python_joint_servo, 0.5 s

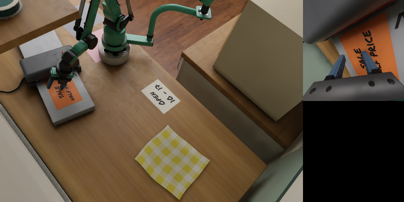R joints 30 20 152 -17 71 -47, 252 -202 54, 14 -40 -91, -31 85 -42, 40. Camera 814 81 947, -52 10 -85, -4 99 14
arm.servo_j([0.522, 0.343, 2.645, -0.297, 1.246, -0.817])
arm.gripper.move(0.040)

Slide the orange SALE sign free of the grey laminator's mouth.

arm.servo_j([0.522, 0.348, 2.651, -0.297, 1.243, -0.815])
